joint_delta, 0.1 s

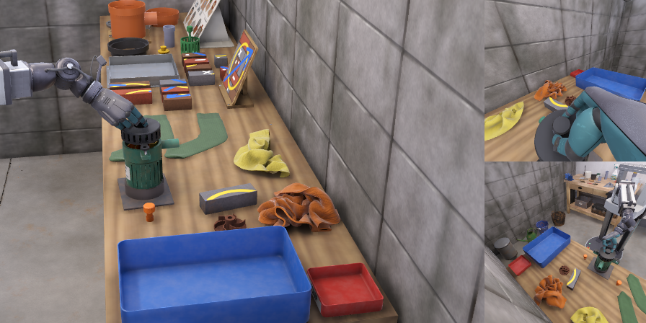R joints -34 86 34 -42 -48 113, 656 308 227, 49 47 -74, 69 -73 -1, 13, tips 15 22 121, 15 68 123, 7 33 70, -8 29 64, -17 31 56. Torso joints 699. Base. Camera 982 -1387 990, -2 89 -46, 100 3 1

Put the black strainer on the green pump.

R501495501497504504488t502516496i502487497m500500500r500500499l500500501
